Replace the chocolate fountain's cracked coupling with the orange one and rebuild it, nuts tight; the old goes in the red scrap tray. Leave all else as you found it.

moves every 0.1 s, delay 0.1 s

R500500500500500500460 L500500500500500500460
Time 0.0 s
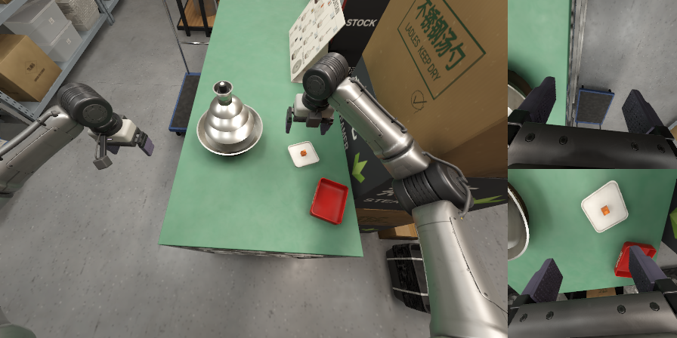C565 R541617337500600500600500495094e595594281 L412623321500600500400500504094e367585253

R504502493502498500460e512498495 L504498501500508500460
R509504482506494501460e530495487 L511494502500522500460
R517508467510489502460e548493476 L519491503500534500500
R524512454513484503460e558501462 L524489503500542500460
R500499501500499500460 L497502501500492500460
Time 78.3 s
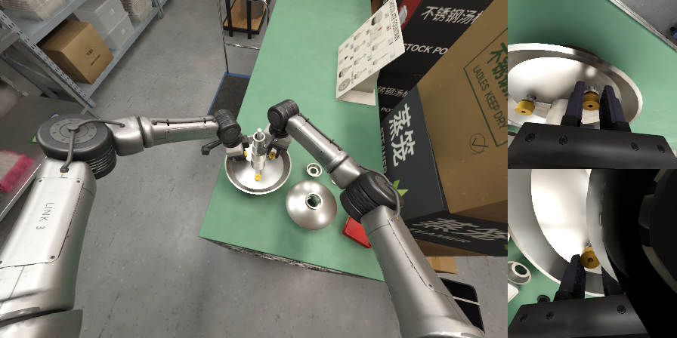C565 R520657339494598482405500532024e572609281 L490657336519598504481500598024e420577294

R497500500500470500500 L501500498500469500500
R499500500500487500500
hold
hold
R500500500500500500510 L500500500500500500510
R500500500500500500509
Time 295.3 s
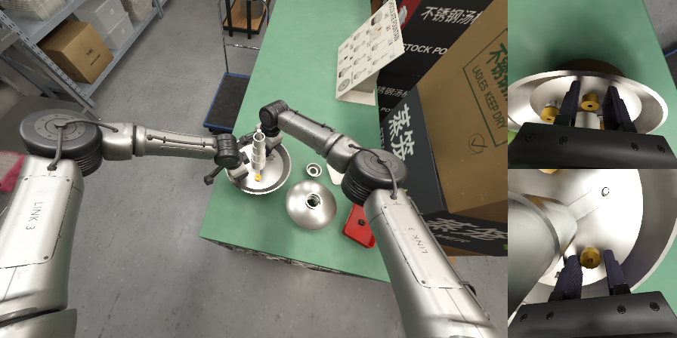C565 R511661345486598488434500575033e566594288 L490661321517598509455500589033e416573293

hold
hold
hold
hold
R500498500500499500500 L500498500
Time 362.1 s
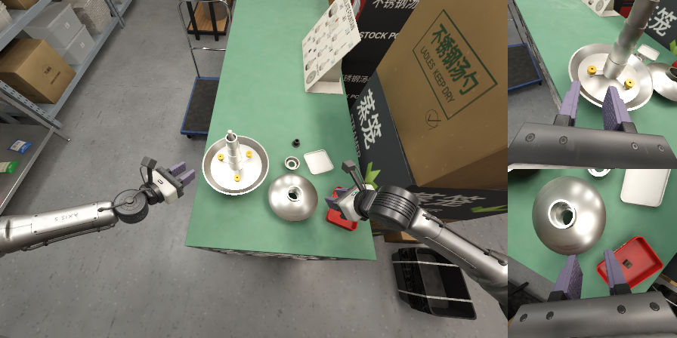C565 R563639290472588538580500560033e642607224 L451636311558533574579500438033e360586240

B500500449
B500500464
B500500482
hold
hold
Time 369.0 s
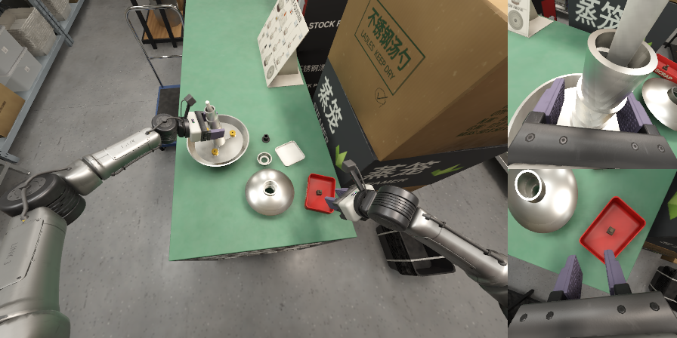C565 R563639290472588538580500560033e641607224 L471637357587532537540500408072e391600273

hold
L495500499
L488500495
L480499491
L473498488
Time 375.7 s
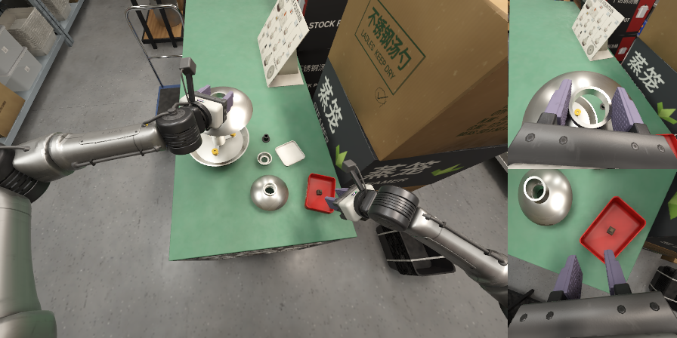C565 R563639290472588538580500560033e642607224 L478593348530532590595500468055e388578278

L474507525
L482515517
L492523508
L497527503
L500529500
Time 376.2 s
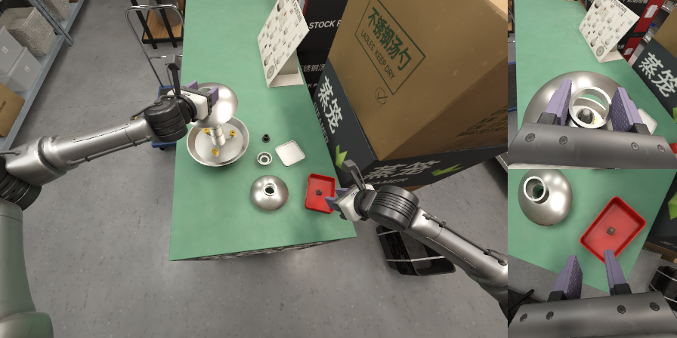C565 R563639290472588538580500560033e642607224 L468600358530532590595500468055e384579274

L500530500
L501530500
L500530500
L500529500
L499529500
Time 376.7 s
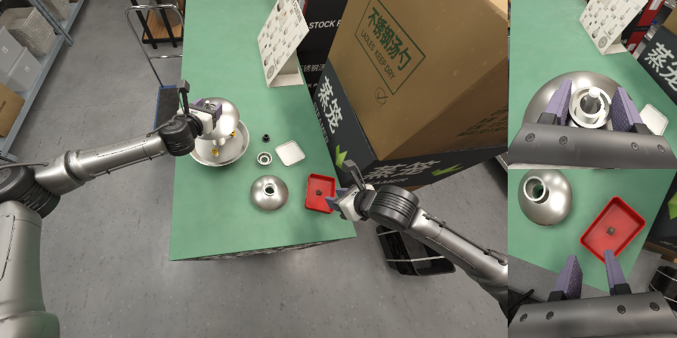C565 R563639290472588538580500560033e641607224 L468616358530532590595500468055e385589273

L500527500
L500523500
L500513500
L499504500
hold
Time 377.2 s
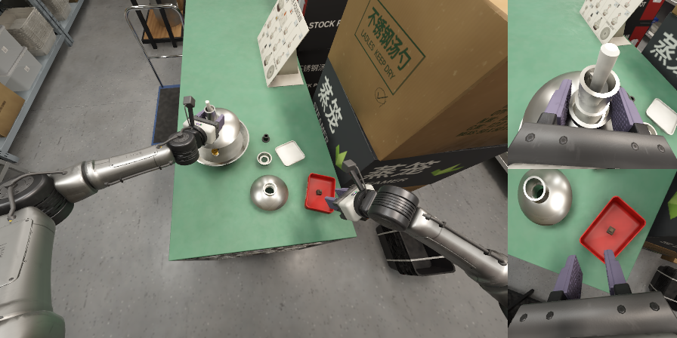C565 R563639290472588538580500560033e641607224 L468628358530532590595500468055e387596272

hold
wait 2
L500503500
L500506501
L500507501
L500505500
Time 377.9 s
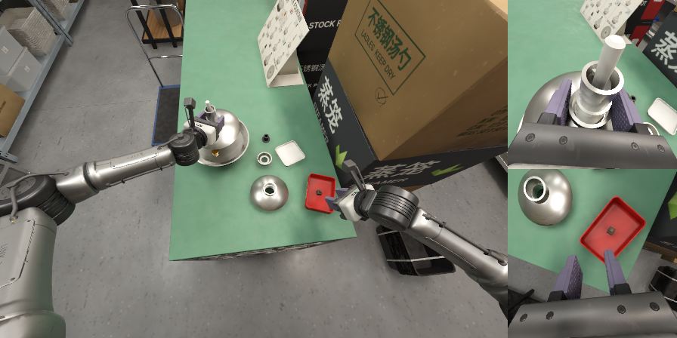C565 R563639290472588538580500560033e641607224 L468629358530532590595500468055e387597272

L500503500
hold
hold
hold
L500507500
L500515500
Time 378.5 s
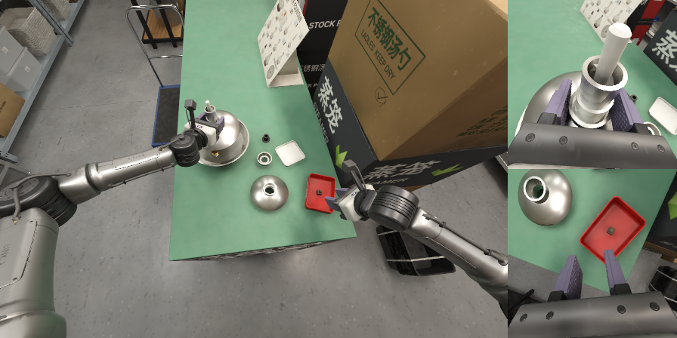C565 R563639290472588538580500560033e641607224 L468631358530532590595500468055e388598272

L500519500
L501518499
L500514500
L500510500
hold
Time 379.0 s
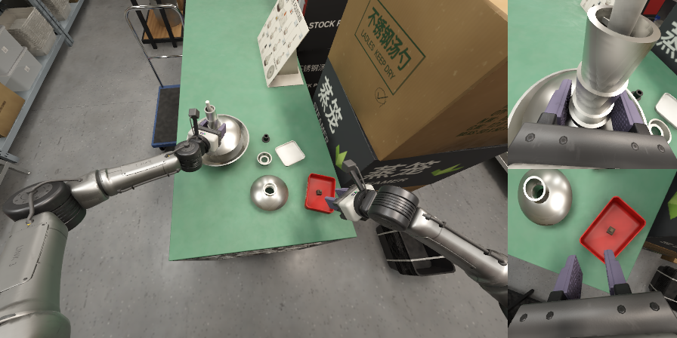C565 R563639290472588538580500560033e641607224 L468640358530532590595500468055e390603270

L500501500
hold
hold
L500501500500501500514
hold
hold
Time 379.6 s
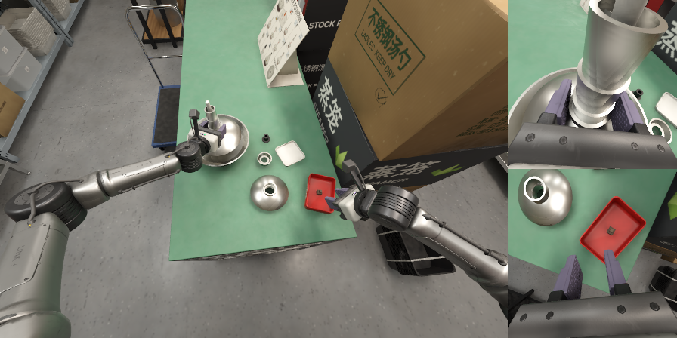C565 R563639290472588538580500560033e642607224 L468640358531532589595500467056e390604270

hold
hold
hold
L497499493
L493497482
L491496467
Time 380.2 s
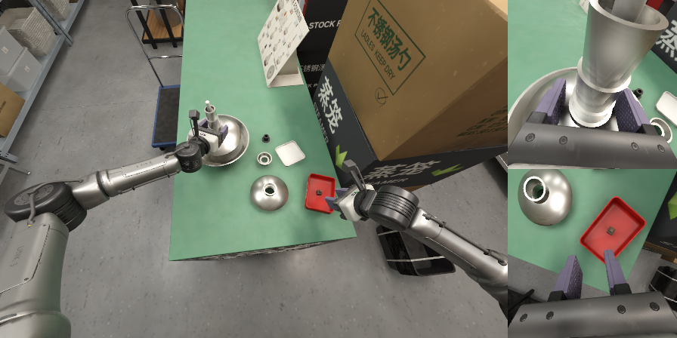C565 R563639290472588538580500560033e641607224 L467640357531532589594500467069e389604269

L494495455e478496482
L507495449
L527497449
L544499451
L552500452
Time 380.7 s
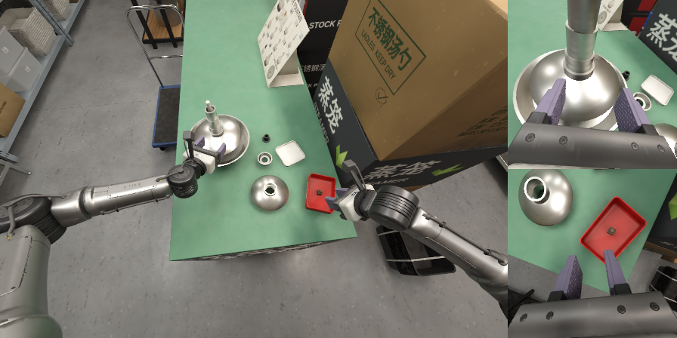C565 R563639290471588538580500560033e642607224 L470638335531532589595500467069e382605262

L553502452
L553503454
L554505456
L555506457e554531506
L550512464e551528502
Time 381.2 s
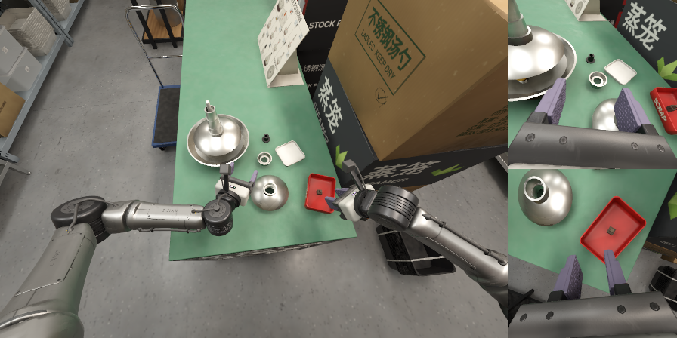C565 R563639290472588538580500560033e642607224 L498639310531532589595500467069e402621267

L540522478e542524497
L526528493e528517495
L513528503e514509496
L505520507
L501510504
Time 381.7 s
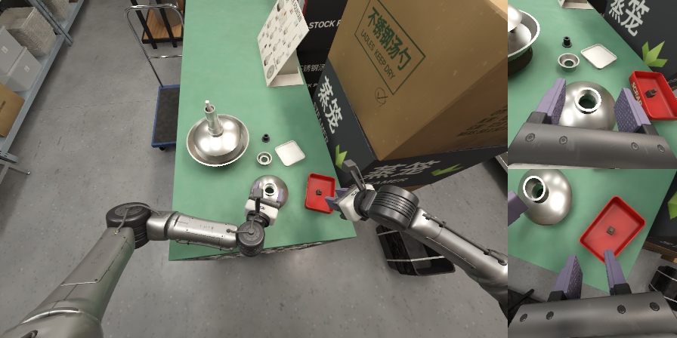C565 R563639290472588538580500560033e641607224 L516650301531532590595500468069e420631266

hold
hold
hold
L501506506
L503513511
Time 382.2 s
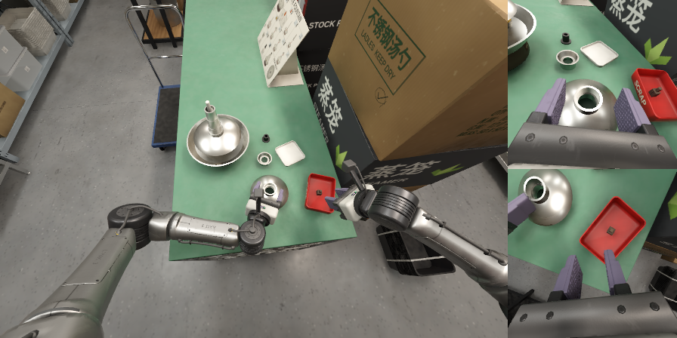C565 R563639290472588538580500560033e642607224 L516653302531532589594500467069e421632266

L504516513
L505515511
L504513509
L502510506
L501506503499500500500
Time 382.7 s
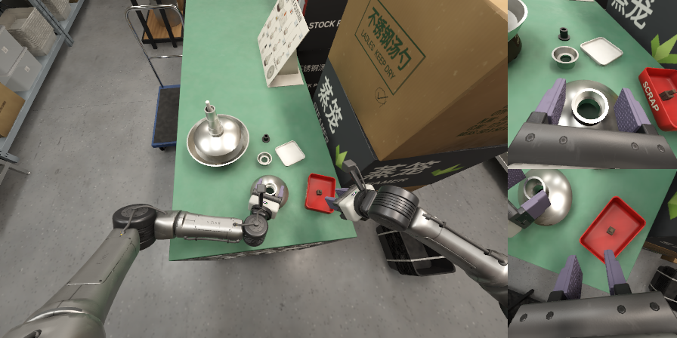C565 R563639290472588538580500560033e641607224 L518660308531532590595500467069e423633266

hold
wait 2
L499500500500499500460
L499500500500500500460
L500500500500500500460
hold
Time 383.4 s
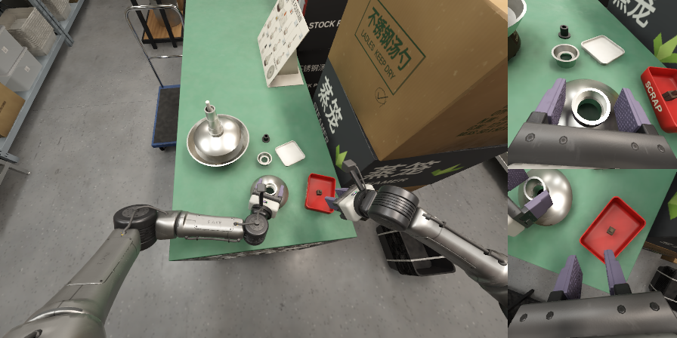C565 R563639290472588538580500560033e641607224 L518661309531533589595500468069e423633266

L500500500500500500460
L500500500500500500460
L500500500500500500460
L500500500500500500490
L500494500500500500490
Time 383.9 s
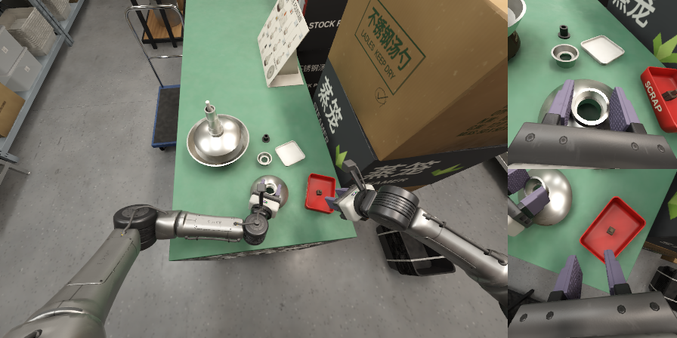C565 R563639290472588538580500560033e641607224 L518661309531533589595500468049e424633266

L500482500500500500490
L500466501
L500450501
L497441505
L491438510e492473521
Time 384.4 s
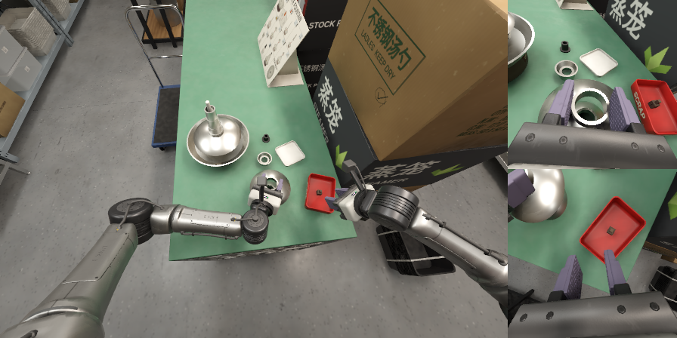C565 R563639290472588538580500560033e642607224 L518645309531533589595500468049e422629269

L483441518
L475445526
L470449531
L468450533
L468451533
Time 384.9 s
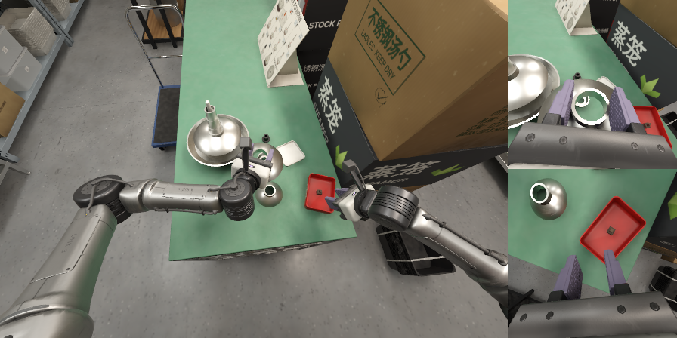C565 R563639290472588538580500560033e642607224 L506616320531533589595500468049e413613278

L468453532
L467459533
L466467534
L465477534
L466487533
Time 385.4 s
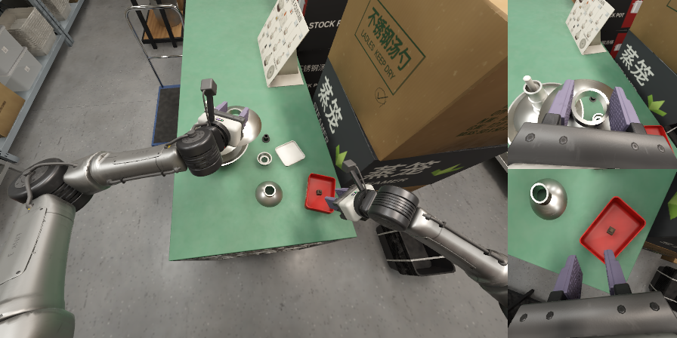C565 R563639290472588538580500560033e642607224 L489595338531533589595500468049e397595280

L467495533
L468499532
L470502530
L472504528
L479511520
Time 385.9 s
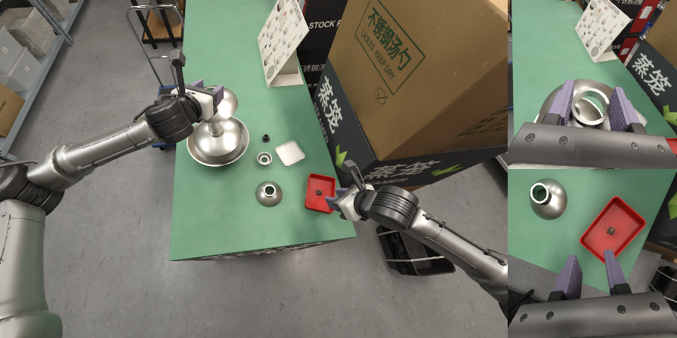C565 R563639290472588538580500560033e642607224 L472593354531533589595500468049e387589275

L490520509
L498528502
L500530500
L500529500
L500528499
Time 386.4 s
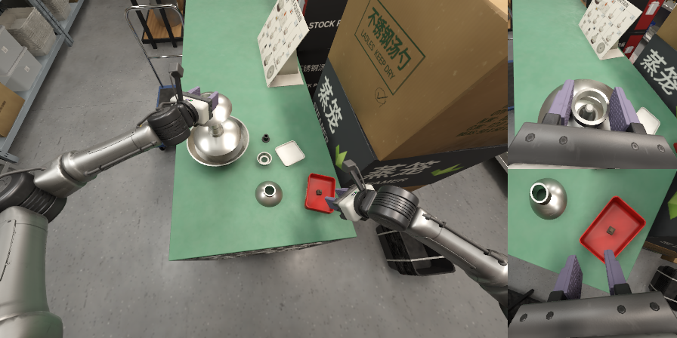C565 R563639290472588538580500560033e641607224 L467606358531533589595500468049e385593272

L500527499
L501525500
L500518500
L500508500
hold
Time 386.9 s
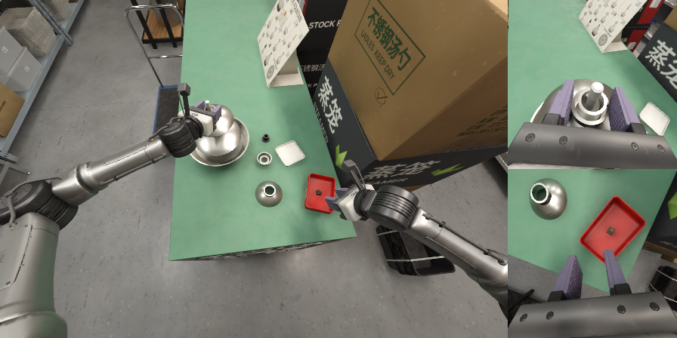C565 R563639290472588538580500560033e641607224 L468618358531533589595500468049e387600270

hold
hold
L500502500
L500505500
L500506500
L500505500
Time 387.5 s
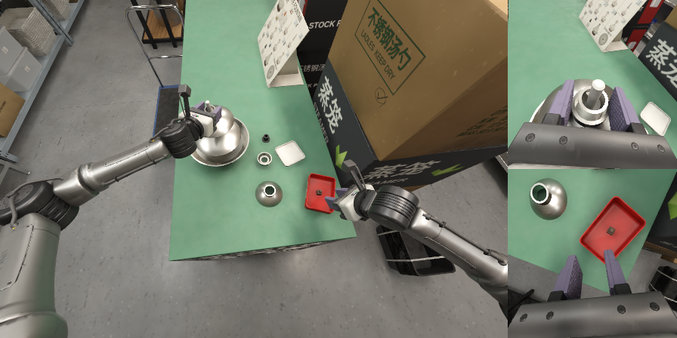C565 R563639290472588538580500560033e641607224 L468619358531533589595500468049e387601269

L499503500
hold
hold
L500500500
L500501500
L500507500
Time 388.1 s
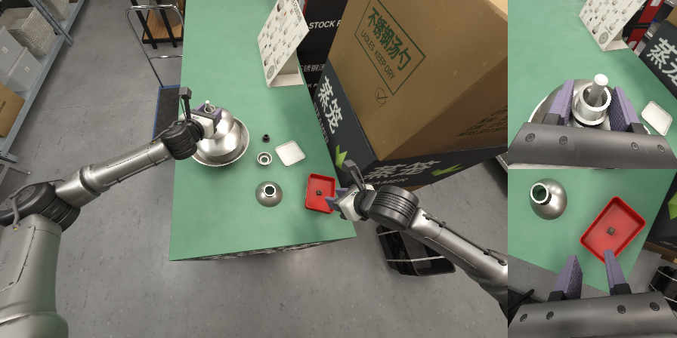C565 R563639290472588538580500560033e641607224 L467620358531533589595500468049e387602269

L500513500
L500517500
L500517500
L500514500
L500509500
